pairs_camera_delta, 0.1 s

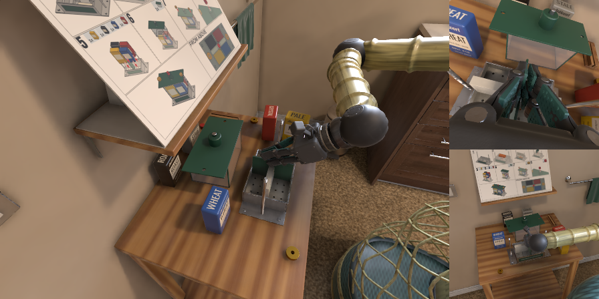R 127 22 616, -68 30 67, 33 -69 65, 3. Camera 581, -7 -70 -71

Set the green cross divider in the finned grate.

position x=+0 y=+1 z=+0 grip=+40
